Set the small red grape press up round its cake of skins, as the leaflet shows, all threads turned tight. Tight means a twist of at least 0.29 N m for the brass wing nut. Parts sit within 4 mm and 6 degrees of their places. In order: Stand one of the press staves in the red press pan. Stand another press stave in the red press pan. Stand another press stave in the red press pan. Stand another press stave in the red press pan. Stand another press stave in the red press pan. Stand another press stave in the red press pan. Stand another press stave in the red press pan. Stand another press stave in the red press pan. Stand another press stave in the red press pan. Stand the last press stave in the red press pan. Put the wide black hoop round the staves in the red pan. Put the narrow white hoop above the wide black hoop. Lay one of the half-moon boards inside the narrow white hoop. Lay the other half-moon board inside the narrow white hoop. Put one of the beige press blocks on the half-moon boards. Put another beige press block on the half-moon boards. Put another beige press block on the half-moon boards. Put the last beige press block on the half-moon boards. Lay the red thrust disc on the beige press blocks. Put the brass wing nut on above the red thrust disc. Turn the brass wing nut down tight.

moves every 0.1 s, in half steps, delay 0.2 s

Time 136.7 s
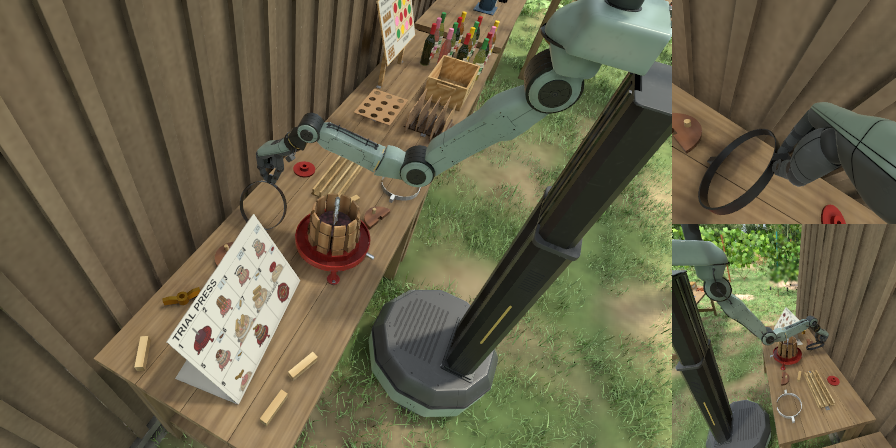C549 R466743508495600491409499542000t520542649i521569650m508554576r486551567e581699484

R471448441
R474440449
R481438459
R490438474498498499500
R501440487498496499500
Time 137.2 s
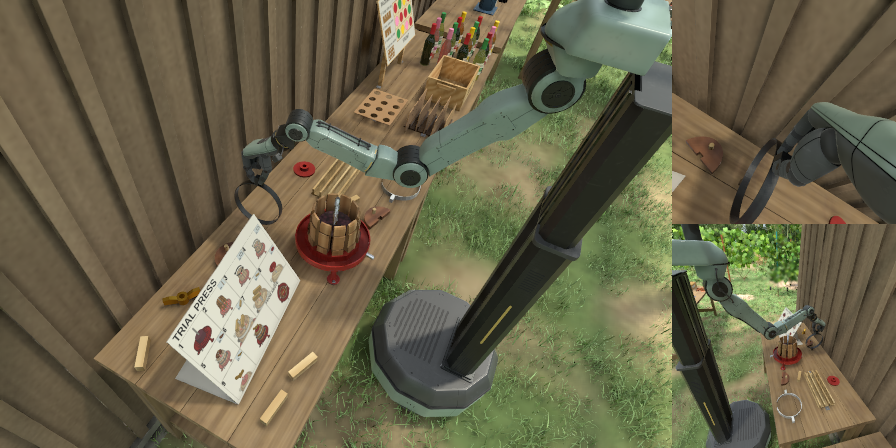C549 R458729492495600491409499542001t519542649i521569650m508554575r486552567e574695478

R519438496503490499500
R540436494506480496500
R555438489508474497500
R560446487508472497500
R552460490507474494500
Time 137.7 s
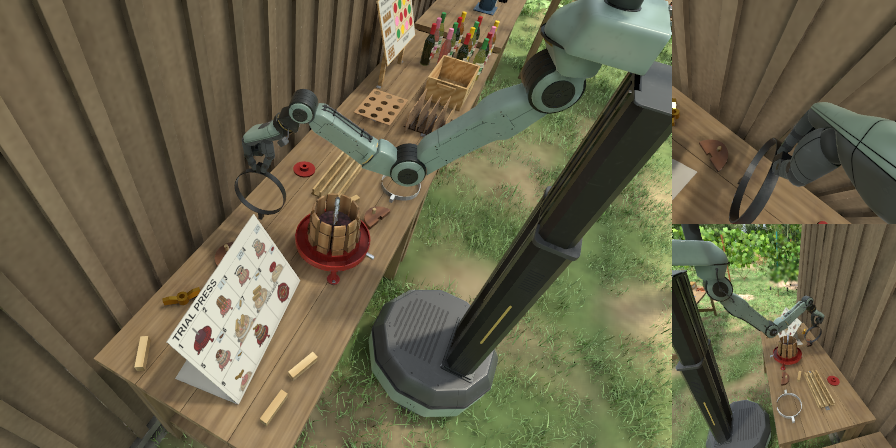C549 R463712488497600494405499532001t519542649i521569650m508554575r486552567e571693477

R538472493506480496500
R524484495503488497500
hold
hold
hold
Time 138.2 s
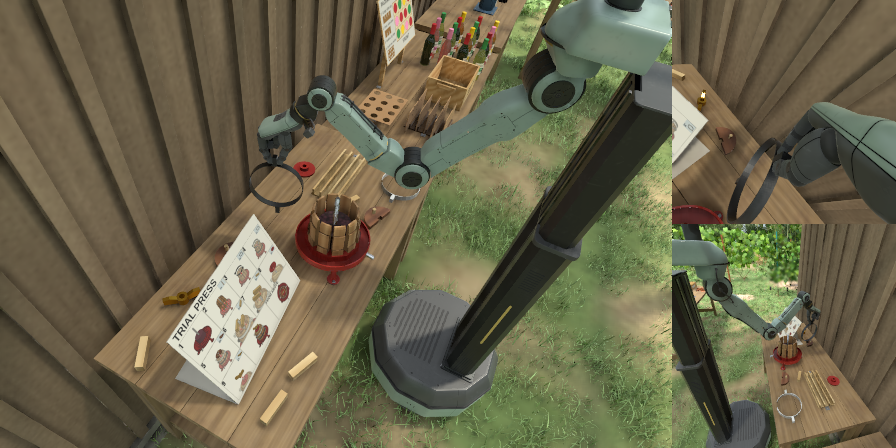C549 R474703487500600500401500515000t519542649i521569650m508554575r486552567e575696477

hold
hold
B500500497
B502500490
B504500478
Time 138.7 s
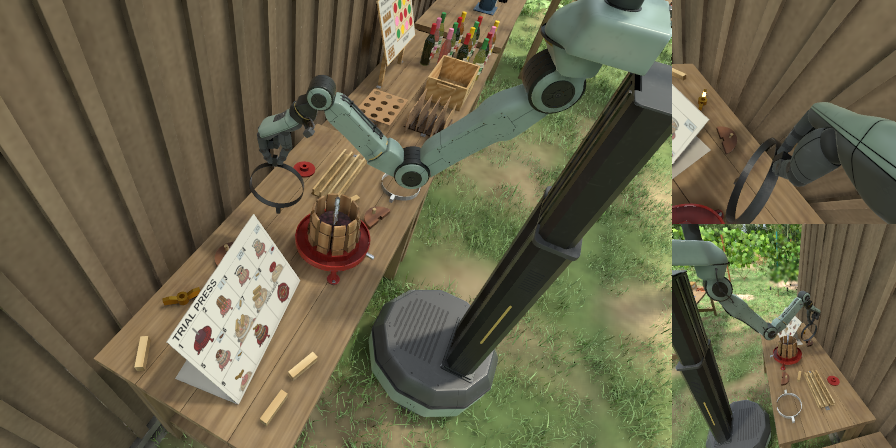C549 R474704487500600500401500515000t519542649i521569650m508554575r486552567e574695477

R500498504 B506500467
B507500458
B508500451
R501498503 B509500446
B510499442
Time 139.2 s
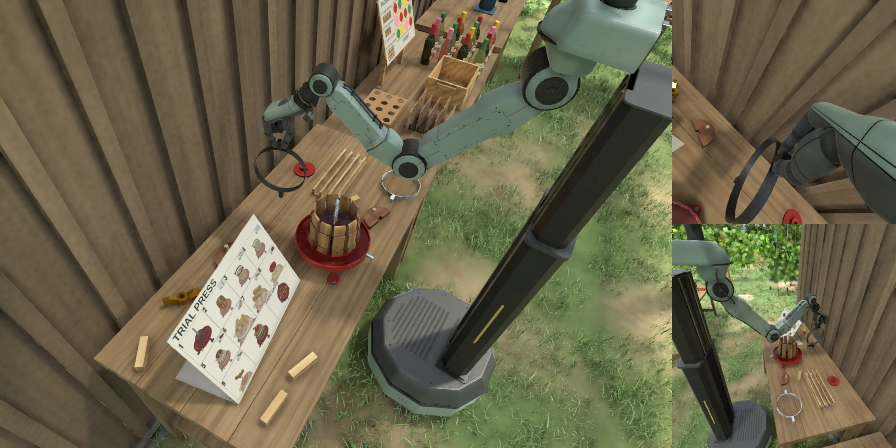C549 R476704509500600500404500526000t519542649i521569650m508554575r486552567e574695487

R502498500 B511499440
B510499441
B510499443
B509499448
B508500455
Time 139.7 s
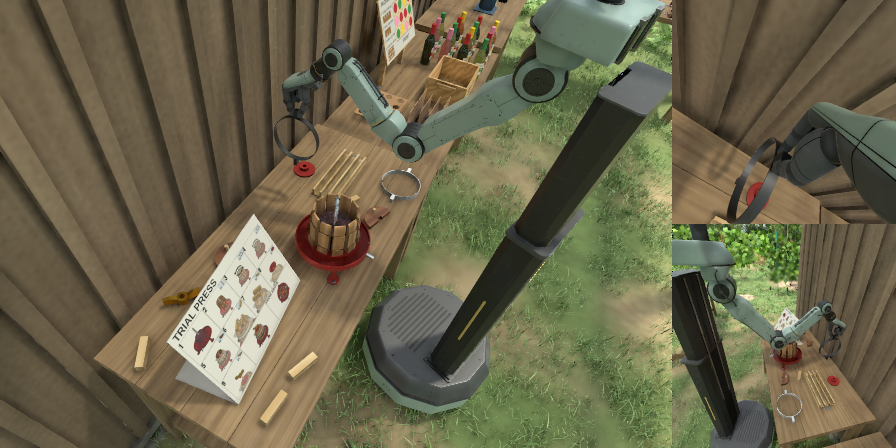C549 R488704552500600499412500548000t519542649i521569650m508554575r486552567e578695507

B506500463
B504500472
R500498496502500500500 B503500483
R498496494 B500500494
B493500502
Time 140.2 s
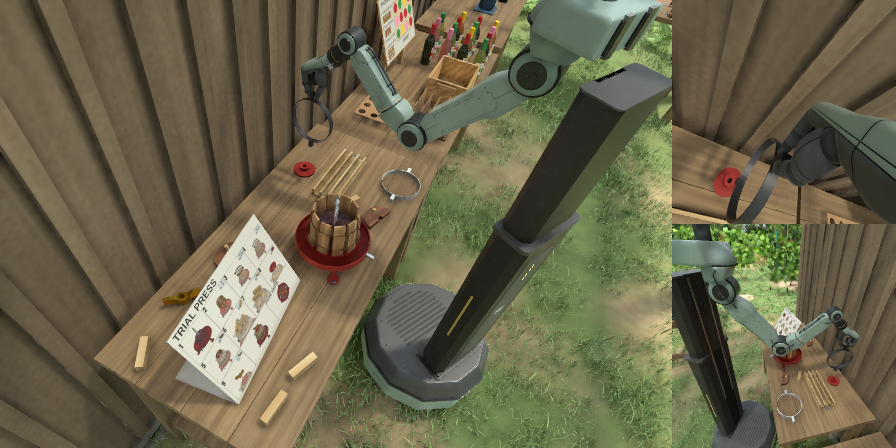C549 R500704578500600499420500560000t519542649i521569650m508554575r486552567e584695521

B481500507
B470500511
B460499514
B452499517
B448499518
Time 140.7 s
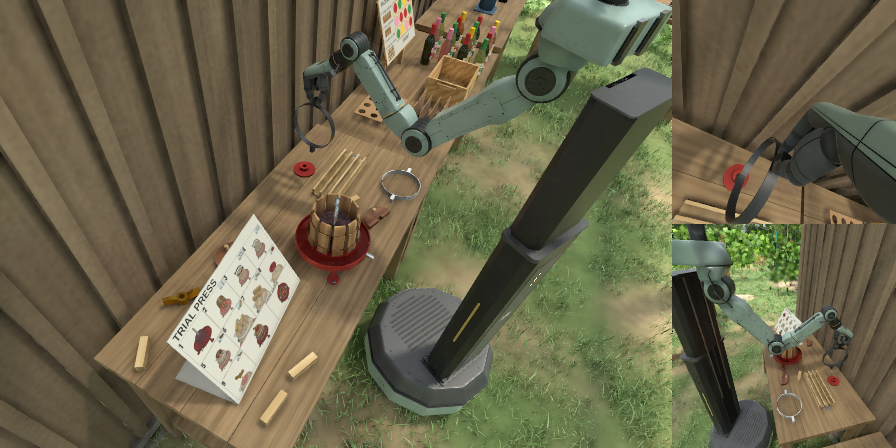C549 R502704566500600500419500558000t519542649i521569650m508554575r486552567e587695514

R502498500 B446499519
B447499519
B452499518
B459499516
Rt504517494 B467500512
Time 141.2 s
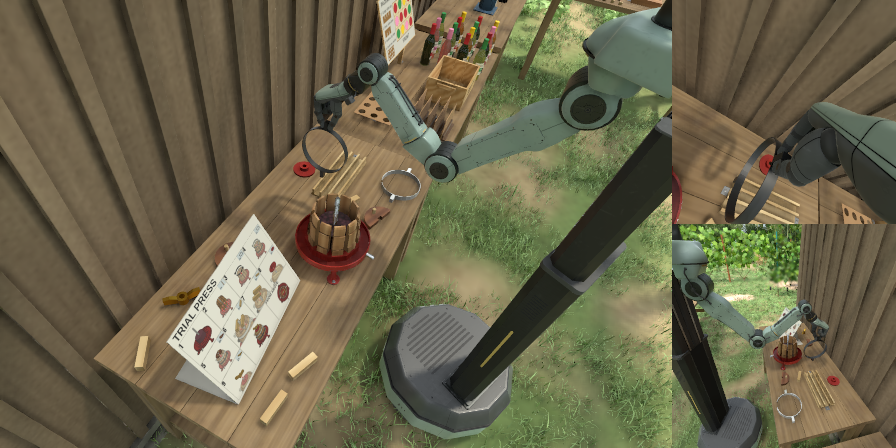C549 R514703528500600500414500551000t519542649i521569650m508554575r486552567e603696482

B478500507
B490500504
hold
hold
hold
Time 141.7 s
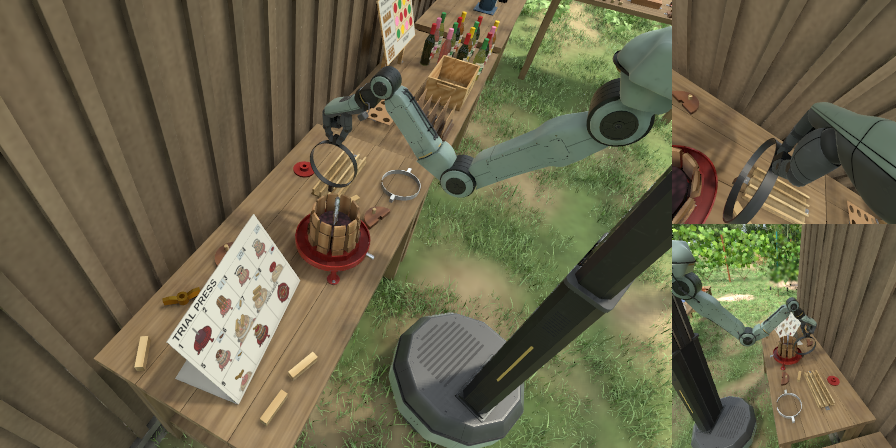C549 R519703516500600501413500549001t520542649i521569650m508554575r486552567e609696472

hold
hold
hold
hold
hold
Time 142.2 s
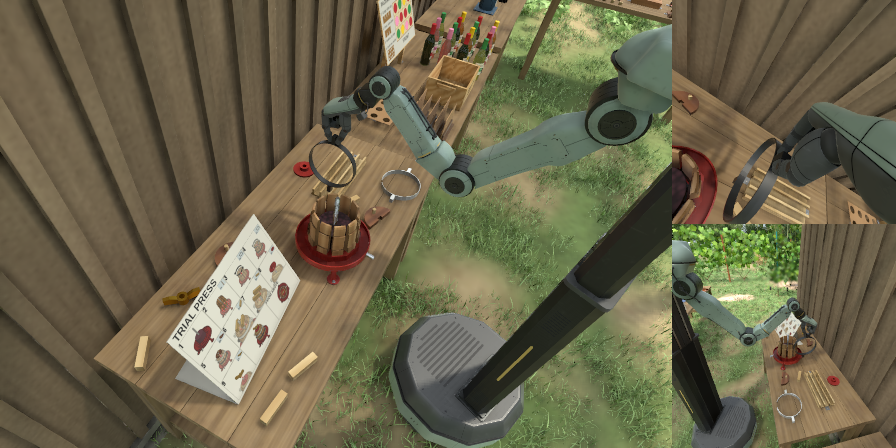C549 R519703516500600500413500549001t520542649i521569650m508554575r486552567e609695472

hold
R493478488496500502500
R483458473494498504500
R474442462490498505500
R469436454488498507500
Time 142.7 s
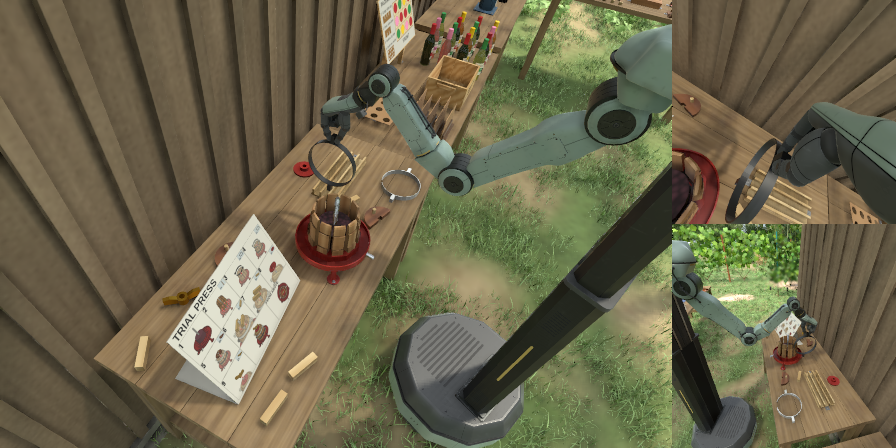C549 R517700515499600498413500549001t520542649i521569650m508554575r486552567e608695472

R467428444485498509500
R466428434483498509500
R468436426483498509500
R471444418483498509500
R475456410483500509500
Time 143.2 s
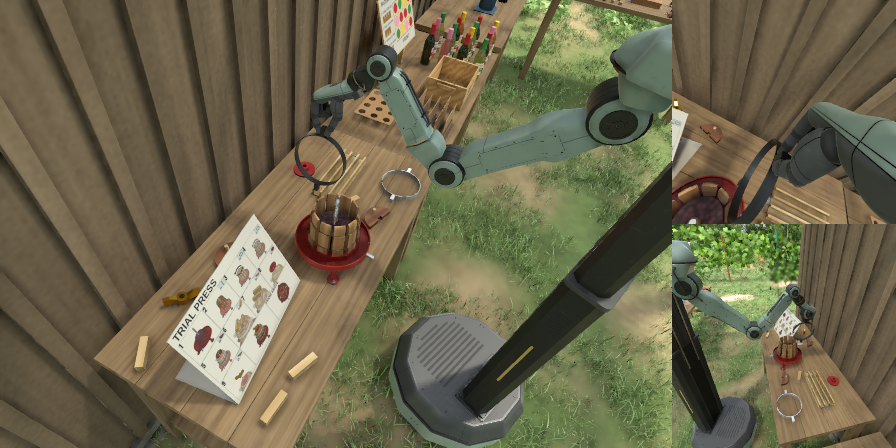C549 R508683499492599486412500547000t520542649i521569650m508554575r486552567e599687472

R483468405481500509500t502517494
R492482401481498509500
R502494400483498509500
R510506398483498509500
R514516401481498509500
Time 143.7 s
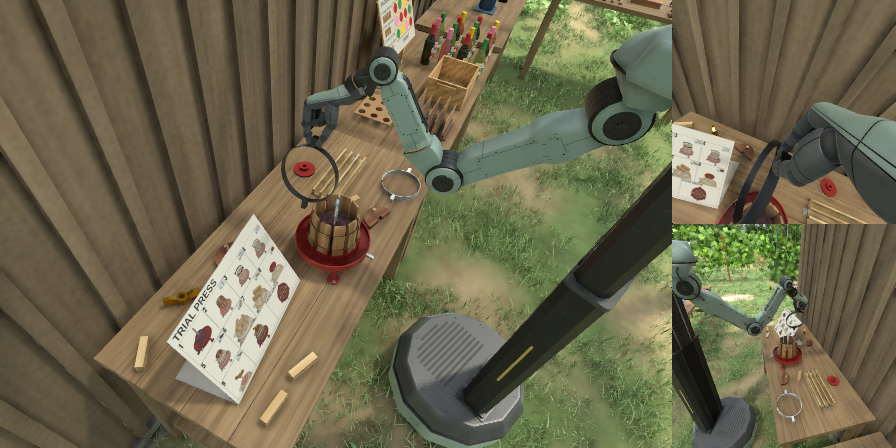C549 R503674469483594469411500546000t520542648i521569650m508554575r486552567e595688462

R519532411483498509500
R522544423486498507500
R521554449488498505500
R517562475492500504500
R512560495494500502500
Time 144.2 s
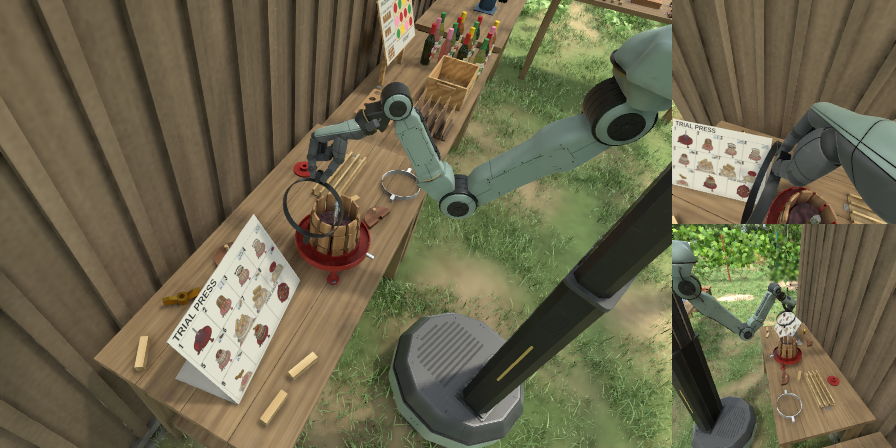C549 R508682446478587457411499545000t520542648i521569650m508554575r486552567e604697452

R508554504
R507550514
R511544521
R516534529
R522524537
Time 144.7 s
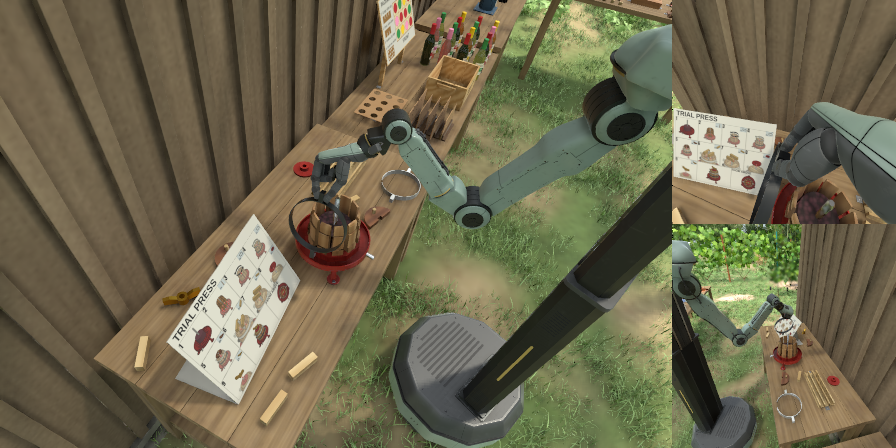C549 R510698446477586454411500545000t520542648i521569650m508554575r486552567e617705450

R524514543
R523506545
R525506546
R525506547
R527510554
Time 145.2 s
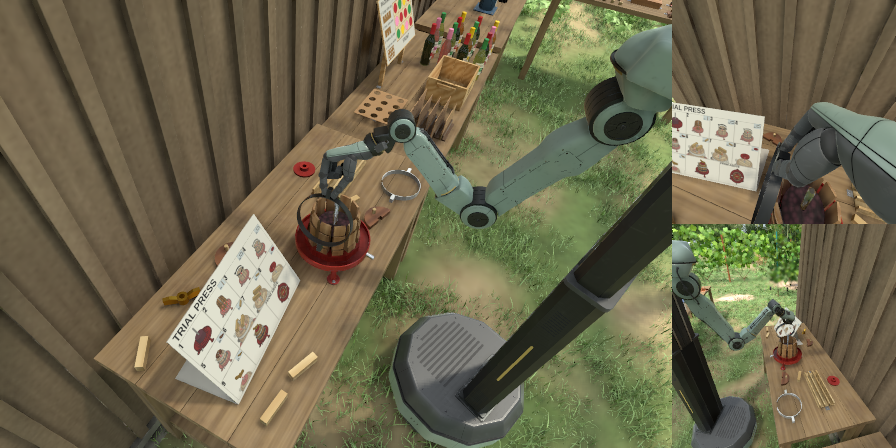C549 R516703457477586454411500545000t520542648i521569650m508554575r486552567e624708454

R531516560
R533524560
R531530558
R525528547
R518524533
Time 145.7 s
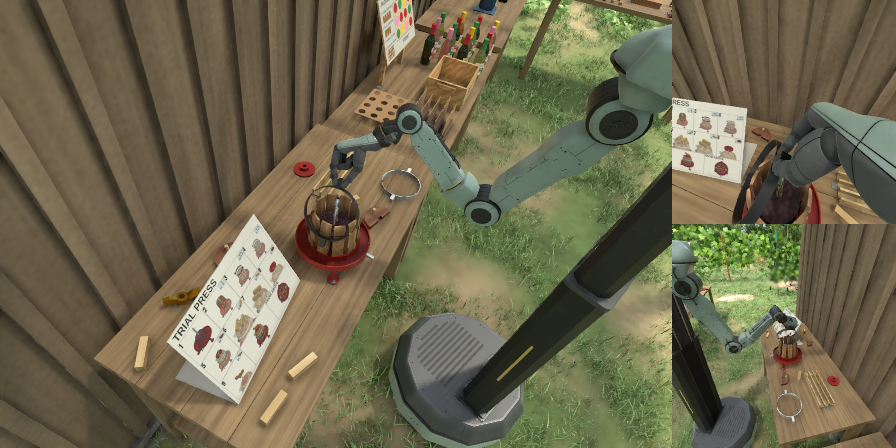C549 R525709475477585454411500545000t520542648i521569650m508554575r486552567e631710459

R511514519
hold
hold
hold
hold
hold
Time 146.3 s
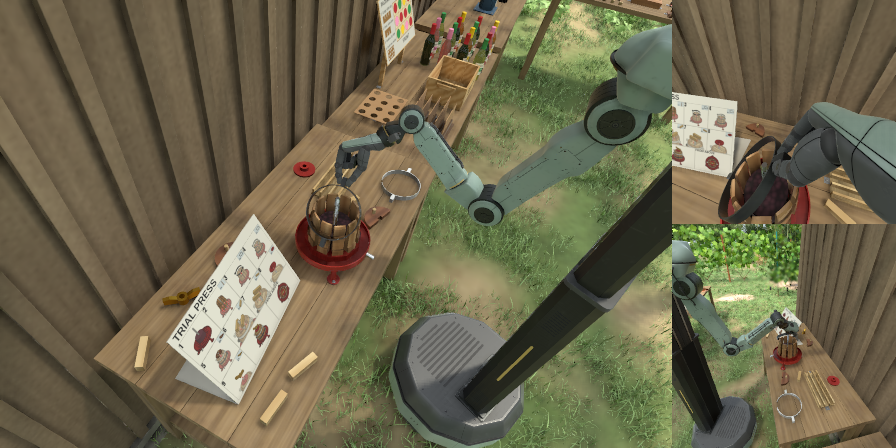C549 R527713479477585454411500545000t520542648i521569650m508554575r486552567e633711460

hold
hold
R502496502
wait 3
R509514517502502500500
R518530533
R522540539500502500500
R520544537500504500500
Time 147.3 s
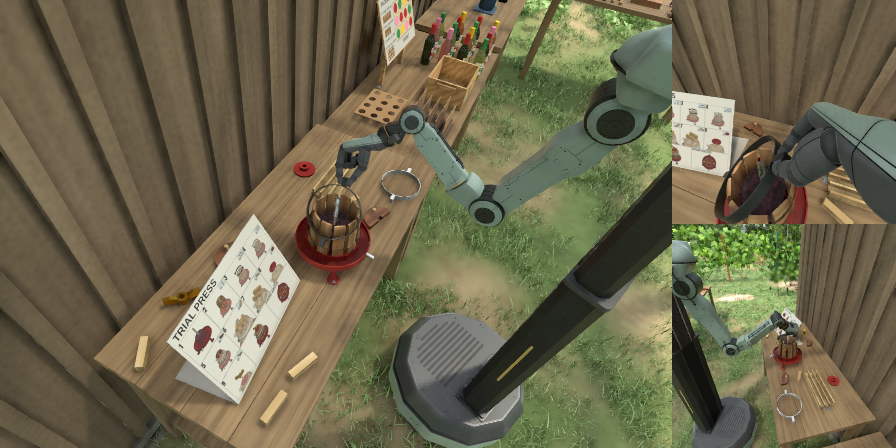C549 R529716483476586455411500546001t520542648i521569650m508554575r486552567e635712460

R518546533
R515544527
R511540521
R509536517
R509534515
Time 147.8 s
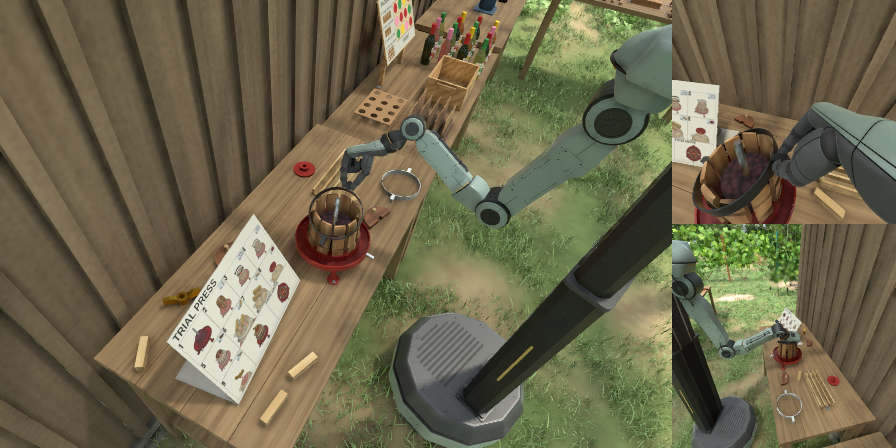C549 R533728490476586455412500547001t520542648i521569650m508554575r486552567e640713460

R507536512
R505536510
R506536508
R504538504
R502538502
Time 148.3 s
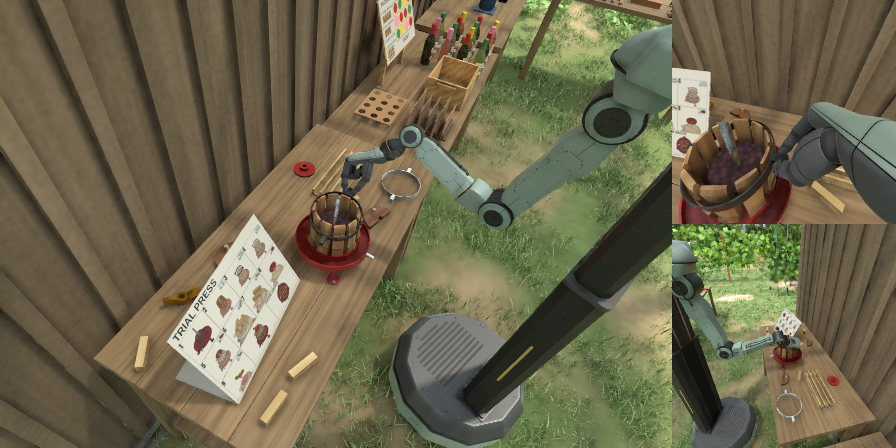C549 R534738494475586455412500547001t519542648i521569650m508554575r486552567e643714459

R500540500
R500542500500502498500
R500544500
R502540502
R502538502
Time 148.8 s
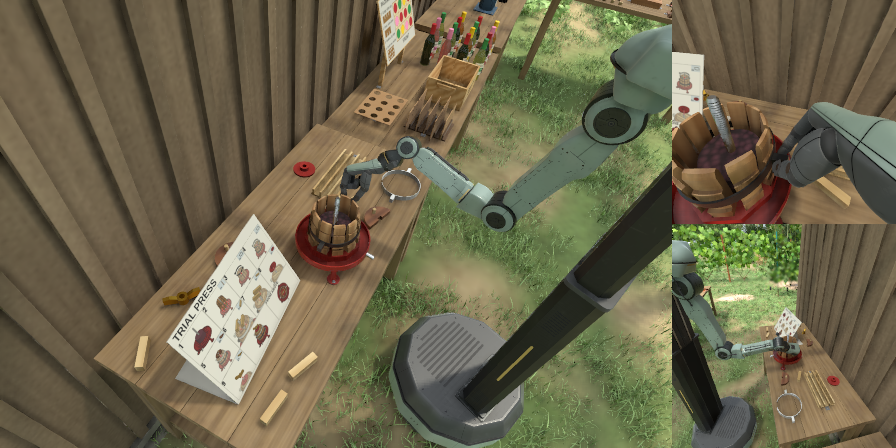C549 R534751494476586455412500548001t520542648i521569650m508554575r486552567e645715457

R502534500
R500518500
R500504500
hold
hold
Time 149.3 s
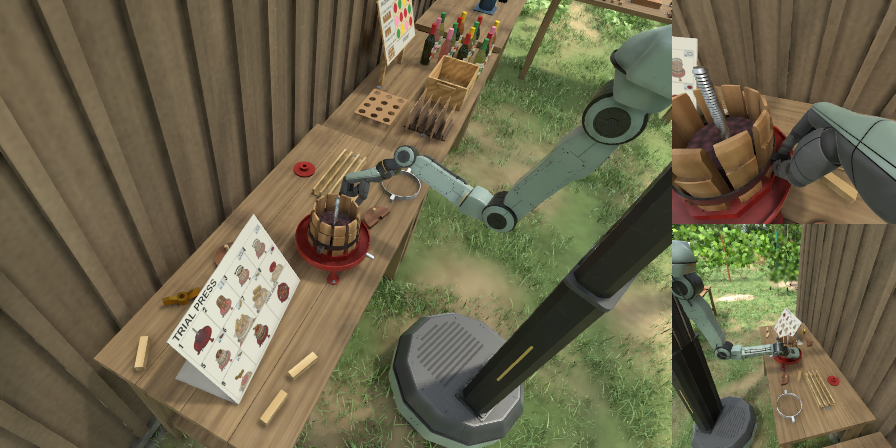C549 R534758494476586455412500548001t520542648i521569650m508554575r486552567e645715457

hold
hold
hold
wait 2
R500500500500500502500t502513496i502487496
Rt501504499i501496499
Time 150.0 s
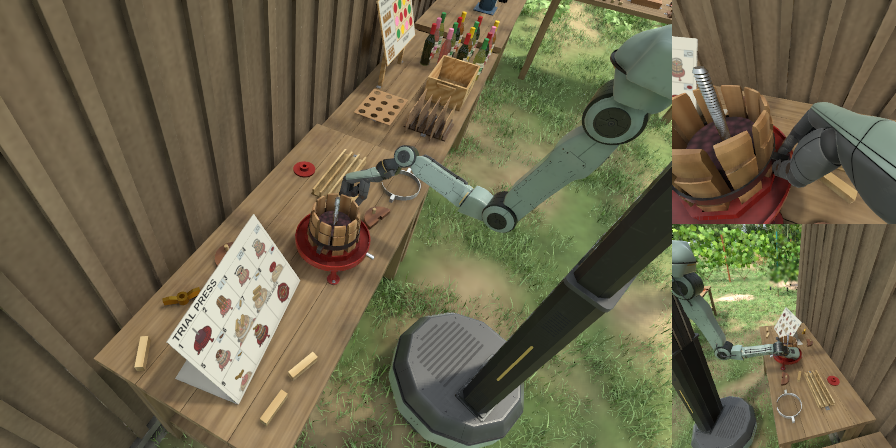C549 R534758494476586455412500548001t520542648i521569650m508554575r486552567e645715457

Rt500499500i500500499
Ri500500499
Rt500499500i500501500
Rt500499500
Rt500497500i499503500
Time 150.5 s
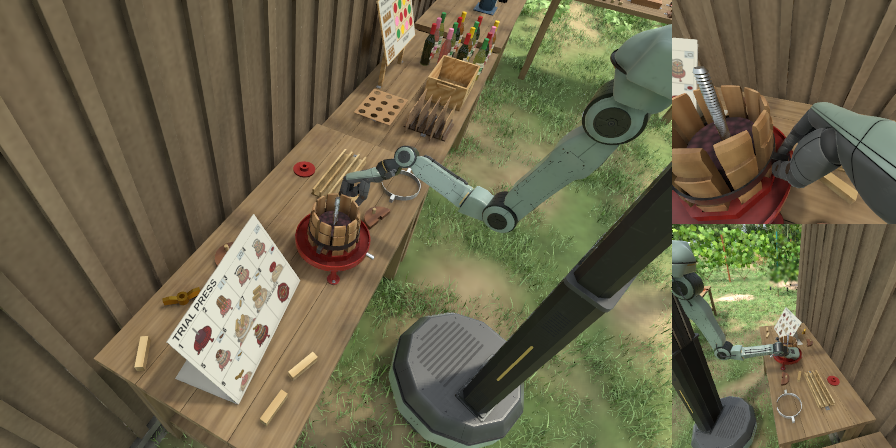C549 R534758494475586455412500548003t520540649i521571650m508554575r486552567e645715457

Rt500493500i499506500m500498503r500498503
Rt500494500m500499505r500497507
Rt500497500m500499510r500497508
Rr500498508
Rt500501500m499500504r500500506
R500496500m499500503r500500504
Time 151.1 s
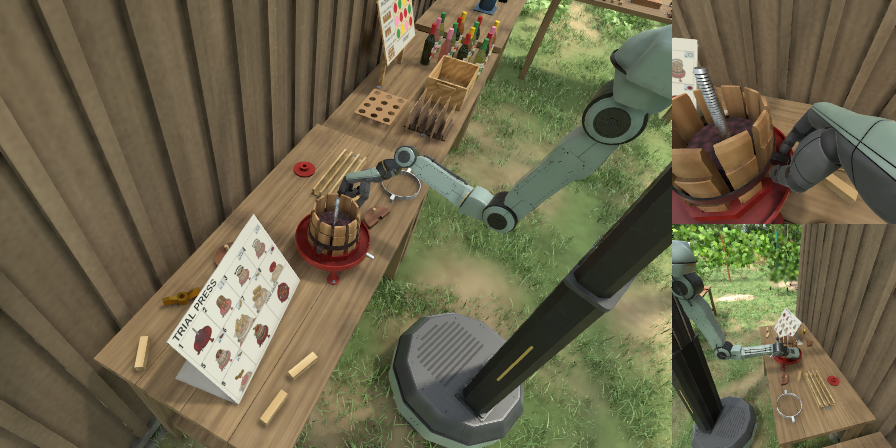C549 R534758494475586455412500548012t520534649i520578651m509552583r487549574e645715457

R500480500
R502464500m500500503
R504460504m500500503
R509464511500500498500
R525478527504498496500
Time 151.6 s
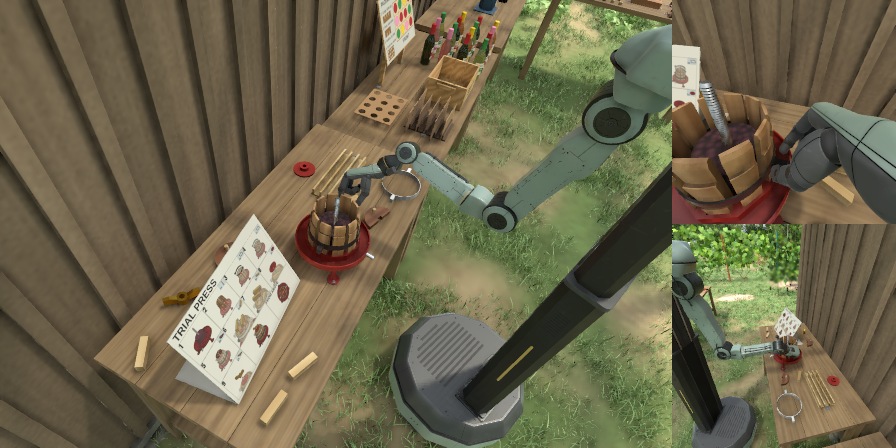C549 R535753494475586455412499548012t520535649i521578651m508552588r487548579e645715457

R539492546506498496500
R553502561508500496500
R560510571508500494500
R564514574508498492500
R564514574510498493500
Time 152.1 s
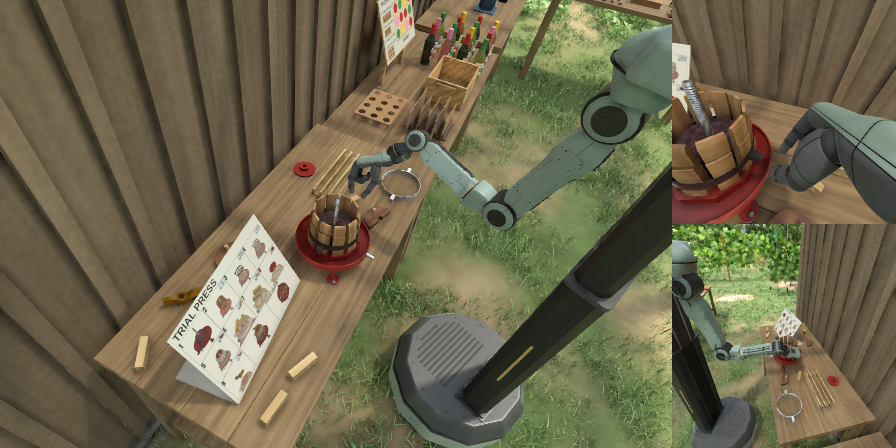C549 R545749507478589460412499548012t520535649i521578651m508552589r487548579e646715459

R564516576512500495500
R564516576510500495500
R564516574510500493500
R562516574510500493500
R564518574510500493500
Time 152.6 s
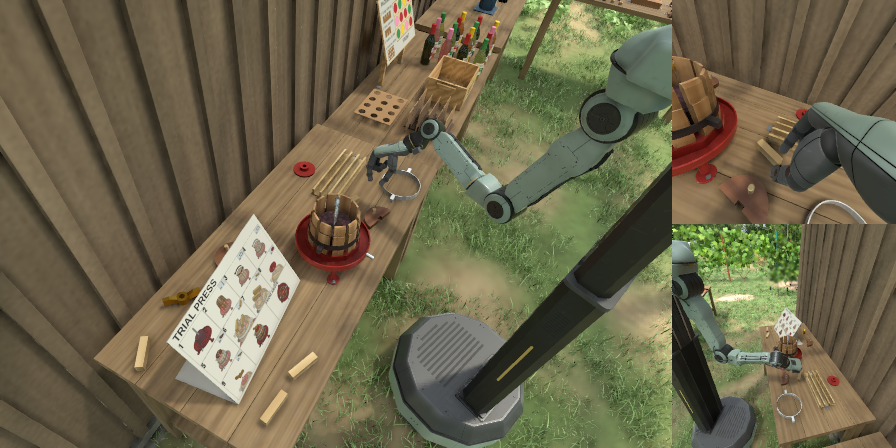C549 R564754531483594469412499547012t520535649i521578651m508552589r487548579e649714466

R564516576512500493500
R564516574512498493500
R562516574510500495500
R562518574510500495500
R564520574510500493500
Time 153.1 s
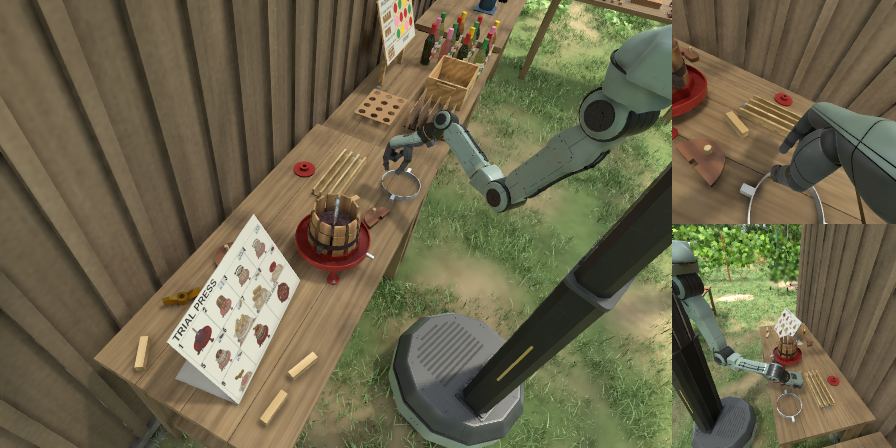C549 R581759550488597478411500546012t520535649i521578651m508552589r487548579e651712473

R564522574510500493500
R562524572510500495500
R556530565510500495500
R547534555510500495500
R530536536
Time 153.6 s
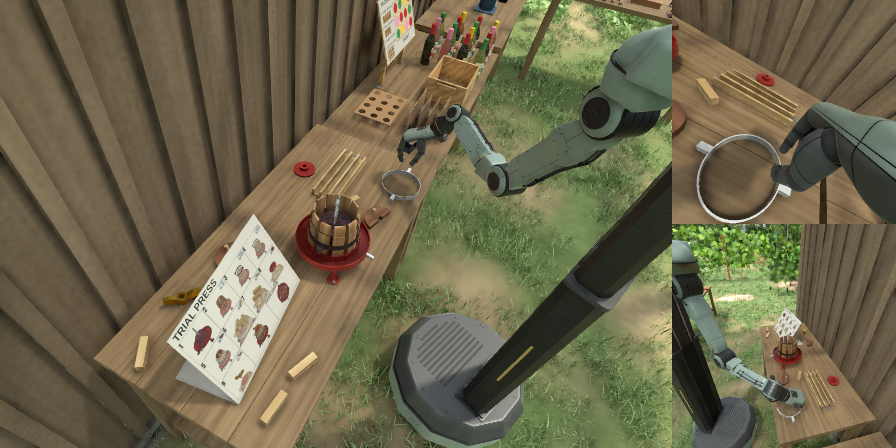C549 R599766573493599487411500546012t520535649i521578651m508552589r487548579e654706487

R515532519504500498500
R506520506
R502504502
hold
hold
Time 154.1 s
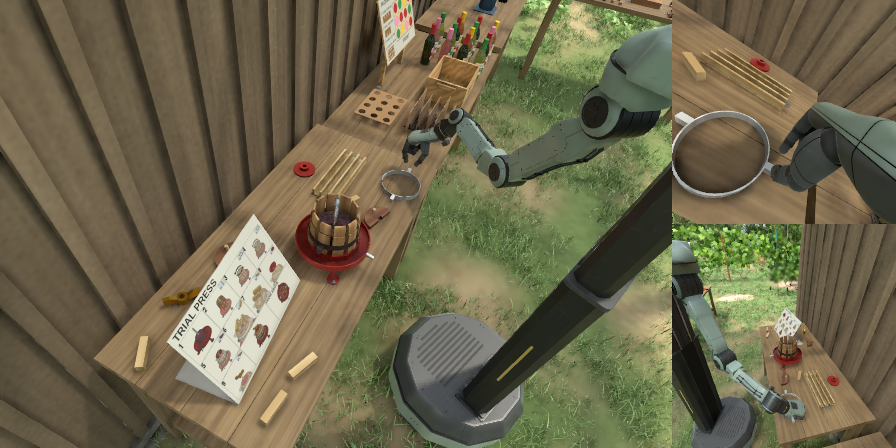C549 R604773578494599490411499546012t520535649i521578651m508552589r487548579e654704491

hold
hold
hold
R498500498
hold
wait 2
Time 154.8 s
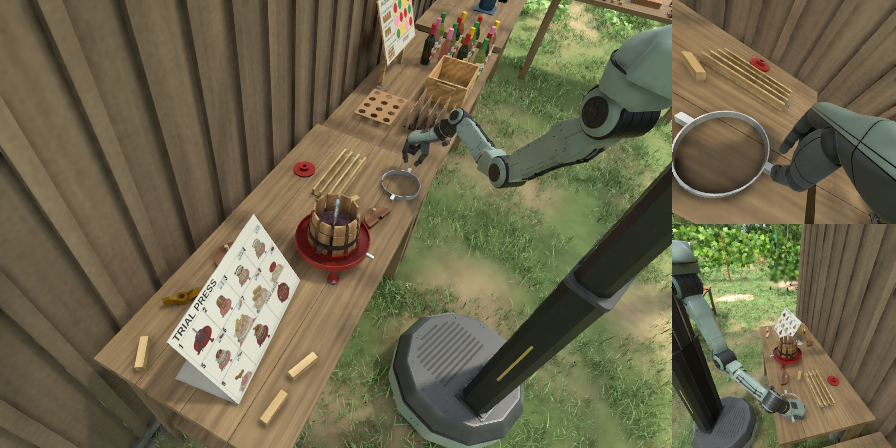C549 R604773578495599491411499546012t520535649i521578651m508552589r487548579e654704491

R500518500t500498500i500502499
R500536498500500498500
R500540498
R500538500
R500536500
R500530500
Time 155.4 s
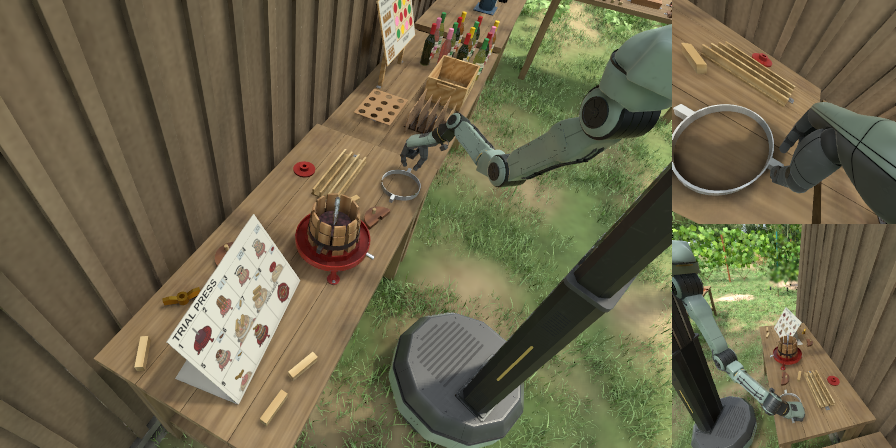C549 R604779578495599491411500546014t519533649i521579650m508552590r487548579e654704492

R500518500
hold
hold
hold
hold
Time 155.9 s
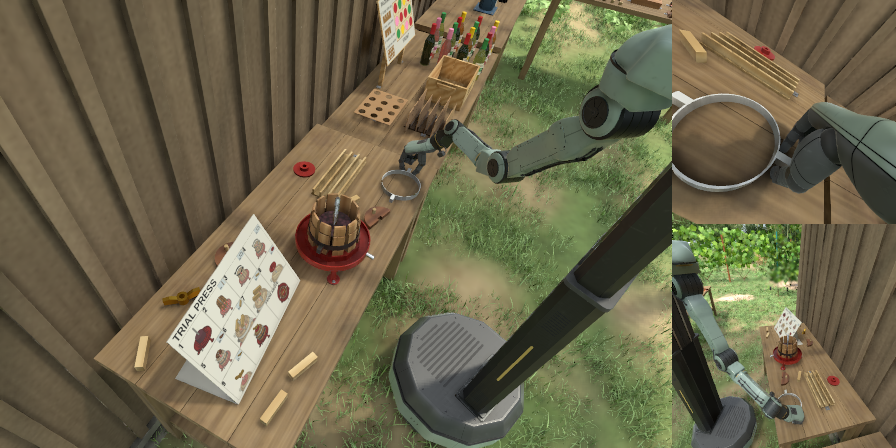C549 R604786578495599491411500546014t519533649i521580650m508552590r487548579e653703494

Rt500504500i500498500
Rt500505500i500497500
Rt500505500
Rt500504500i500497500
Rt500504500i500497500
Rt500504500i500497500
Rt500504500i500497500
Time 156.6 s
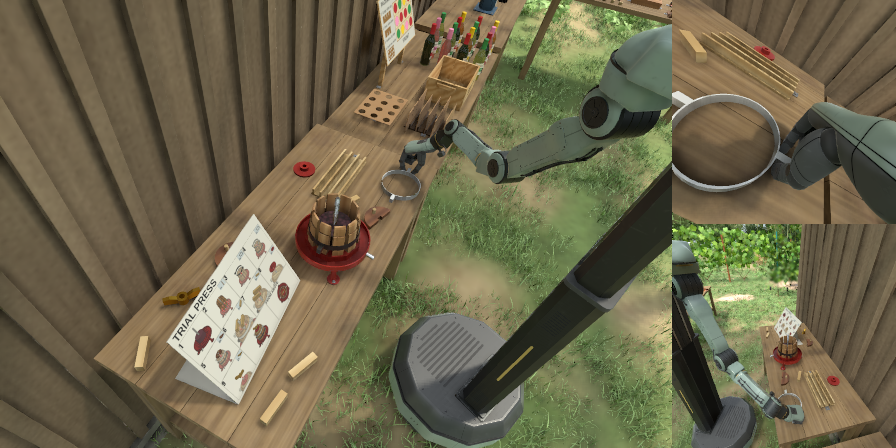C549 R604786578495599491411500546008t520538649i521577650m508552590r487548579e653703494

Rt499499500i500497500
Ri500496500
Rt500498500
Rt501506499i501496499m500500499r500500499
Rt501513497i501491497m500500496r500500497
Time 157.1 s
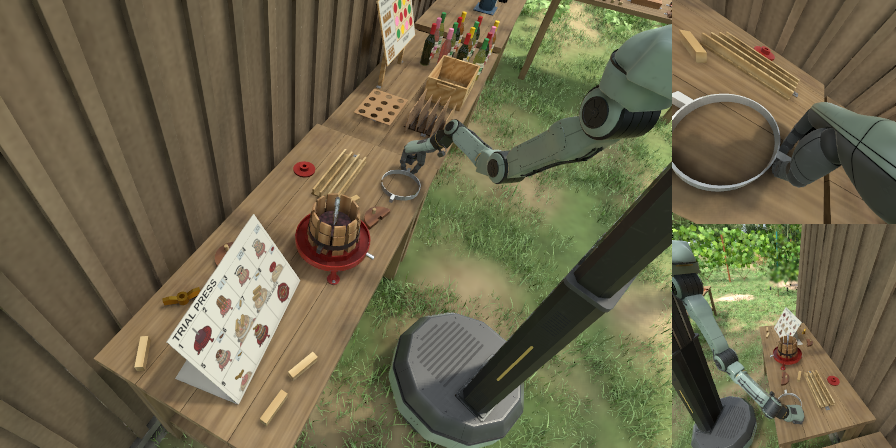C549 R604786578495599491411500546003t519540649i521573650m508552590r487548579e653703494

Rt502518495i503487495r500500496
Ri502486495m500500496
R498484498i502485495m500500496r500500497
R498458496i502485495m500500496r500500497
R495436490m500500496r500500497
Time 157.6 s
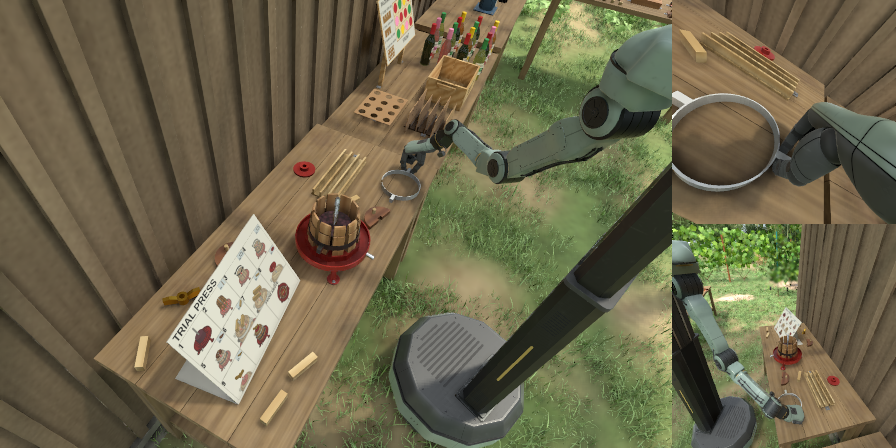C549 R604786578495599491411500546000t520543648i522571650m508553586r487548576e653703494

R491422481m500500496r500501497
R487416475m500500496r500501497
R484420469
R480424463t501516495m500501497r500501497
R476428457
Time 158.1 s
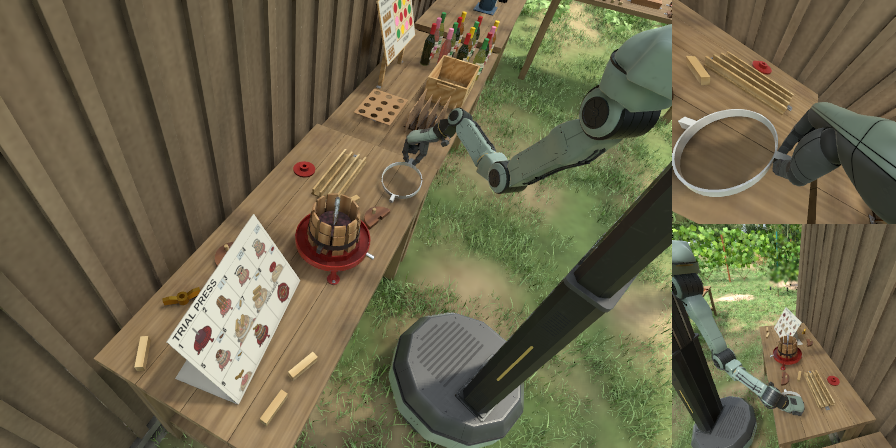C549 R602766574495600492411500546000t519543649i521570650m508553579r487549571e654708484

R473434450
R469438444m500500499r500502499
R467444440
R466452436
R464454434
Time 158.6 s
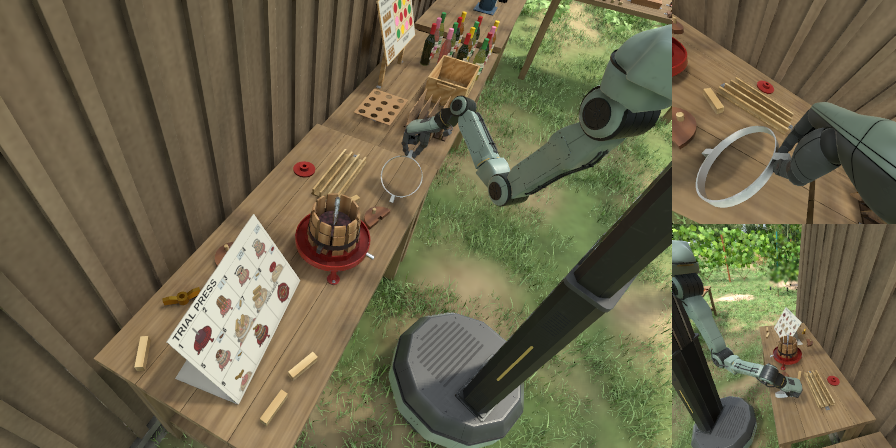C549 R595747560496600492411500546000t519543649i521571650m508554576r486551568e653712475

R466450436
R469440444
R475434453
R480432467
R485434479t504515495
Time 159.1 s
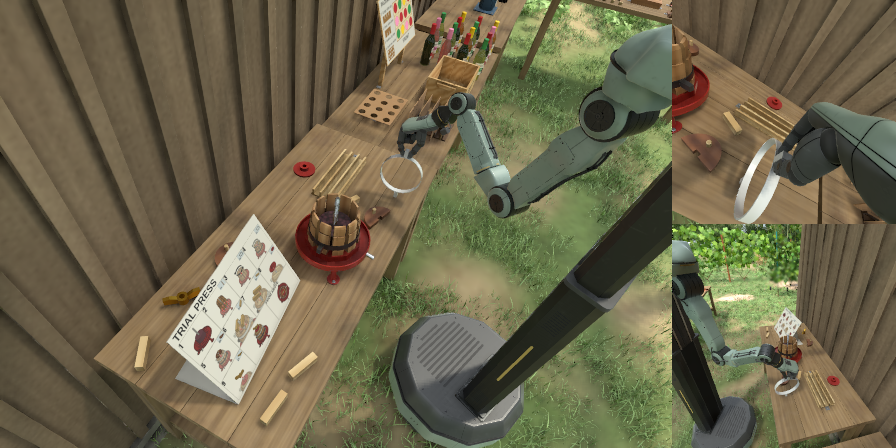C549 R587734544496600492411500546000t518543648i521571650m508554576r486552568e652713469

R483434479496498504500
R476434469494498506500
R466432456492496508500
R455434441489494509500
R450436433489496509500
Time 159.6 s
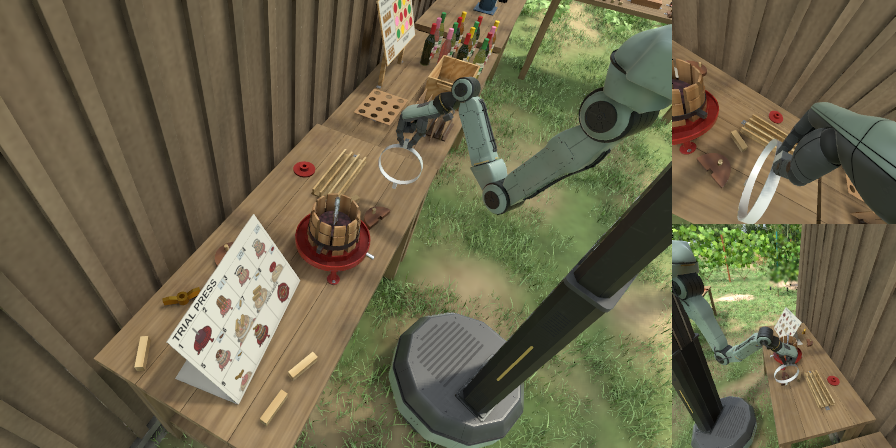C549 R581716535493599490411499546000t519543648i522571650m508554576r486552568e648712472

R448442429487496509500
R446444429487494511500
R446444431487494511500
R448446429487494511500
R446448427487494511500
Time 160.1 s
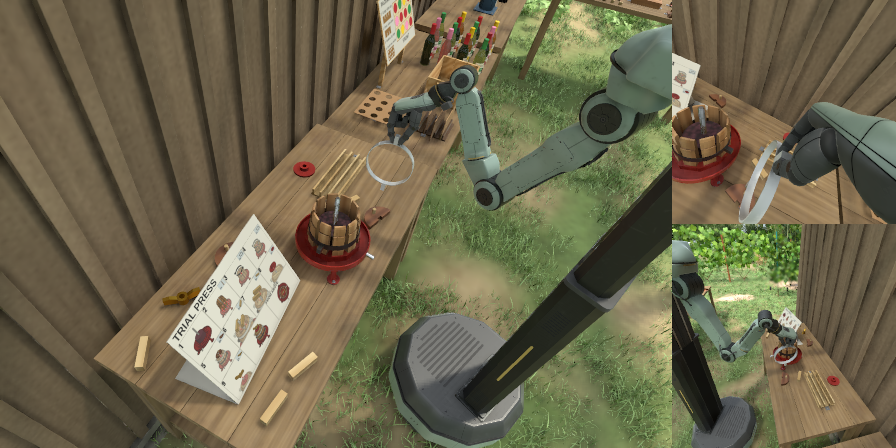C549 R566697514485596479409495541000t519543648i522571650m508554576r486552568e638709474

R446448427487494509500
R446448429487494509500
R446446429487494511500
R448448427487494509500
R450448423488496507500
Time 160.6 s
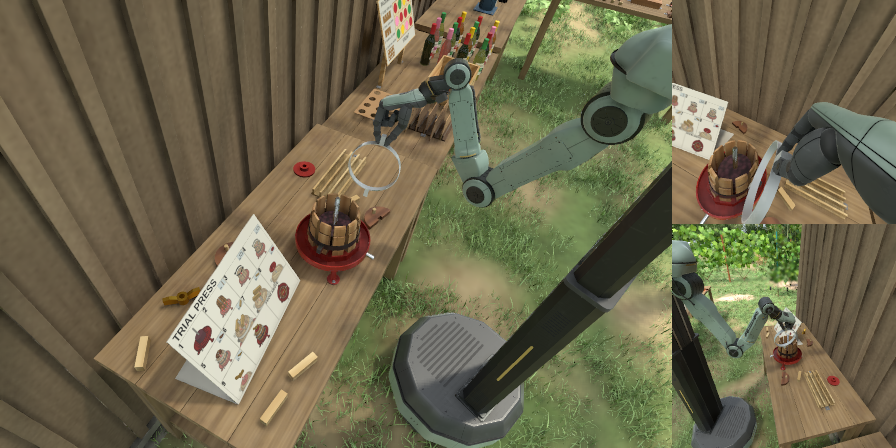C549 R552684495479592468408491537000t519543648i522571650m508554576r486552568e630706474

R450450421488498507500
R450456419490498505500
R449466417492500502500
R442482419492504500500
R434500422494508498500
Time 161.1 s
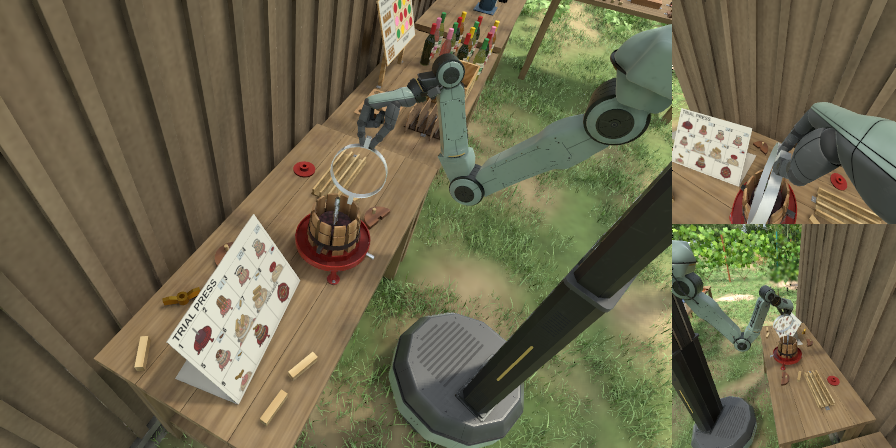C549 R538670473474587458407490535000t519543648i522571650m508554576r486552568e617702470

R428520430494508494500
R423534438494508494500
R431548450496508494500
R444560463498508496500
R465564480498506498500
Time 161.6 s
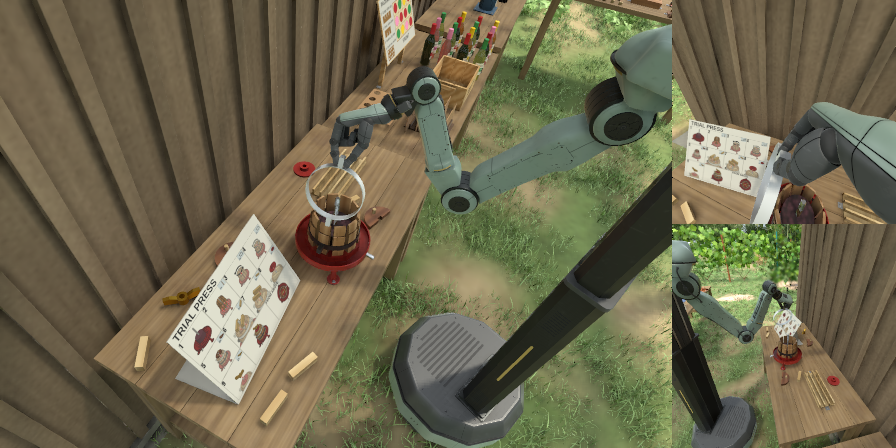C549 R519673451476586454409497541000t519543648i521571650m508554576r486552568e607699457

R486560493
R500554506
R507552516500502502500
R513546523
R516536531t504515495
